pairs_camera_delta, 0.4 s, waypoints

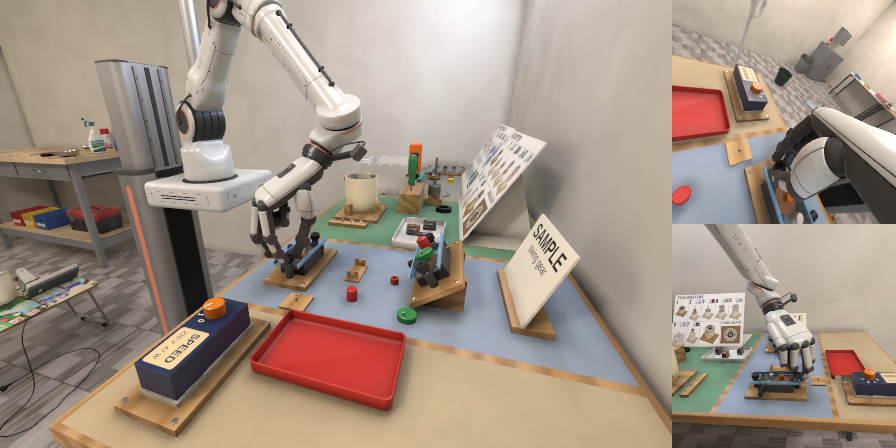R -99 59 632, 3 94 33, -93 15 -35, 13, tips 20 47 176, 34 79 178, 9 84 178, -14 57 89, -30 57 80. Base. Camera 340, -3 -94 -34

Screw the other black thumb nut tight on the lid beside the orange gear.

position x=+0 y=+1 z=+0 rotation rx=+1.7 ry=+46.0 rz=+16.6 grip=-13 thumb thumb_x=+2 thumb_y=+13 thumb_z=-3 index index_x=-2 index_y=-8 index_z=-3 middle middle_x=+0 middle_y=-9 middle_z=-4 ring ring_x=+0 ring_y=+1 ring_z=-6 little little_x=+0 little_y=+2 little_z=-4 | base forward=+0 left=+0 turn_left=+0.0
